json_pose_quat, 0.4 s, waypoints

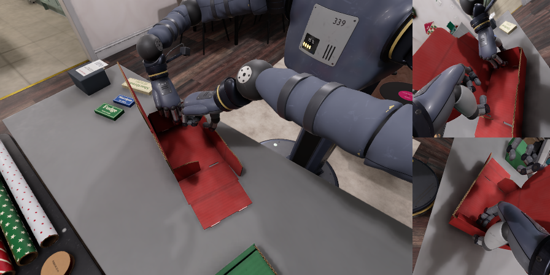R 511 -186 46, -1 -16 -99, 5 99 -16, 23, tips 15 27 124, 24 64 125, 6 66 124, -10 41 61, -21 40 55. L 497 -25 129, 16 -10 -98, -59 79 -18, 14, tips 17 -26 107, 17 -68 108, 6 -43 74, -10 -40 66, -21 -39 59. Base. Camera 644 337 526, -28 -59 -75, -88 47 -5
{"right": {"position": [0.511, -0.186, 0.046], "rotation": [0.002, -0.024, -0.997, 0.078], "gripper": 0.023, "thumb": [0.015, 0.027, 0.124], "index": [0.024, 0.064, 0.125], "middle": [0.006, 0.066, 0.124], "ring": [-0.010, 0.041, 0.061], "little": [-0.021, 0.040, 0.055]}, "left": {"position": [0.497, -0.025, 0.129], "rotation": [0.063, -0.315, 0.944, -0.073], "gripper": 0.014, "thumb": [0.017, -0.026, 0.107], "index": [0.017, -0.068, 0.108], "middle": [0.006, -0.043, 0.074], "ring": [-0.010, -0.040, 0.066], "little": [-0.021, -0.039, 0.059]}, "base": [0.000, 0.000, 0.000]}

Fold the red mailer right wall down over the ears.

{"right": {"rotation": [0.002, -0.024, -0.997, 0.079], "gripper": 0.007, "thumb": [0.017, 0.045, 0.119], "index": [0.023, 0.055, 0.123], "middle": [0.006, 0.058, 0.123], "ring": [-0.010, 0.042, 0.059], "little": [-0.021, 0.040, 0.054]}, "left": {"position": [0.474, -0.056, 0.140], "rotation": [0.060, -0.447, 0.887, -0.096], "thumb": [0.017, -0.026, 0.106], "middle": [0.006, -0.044, 0.074]}}
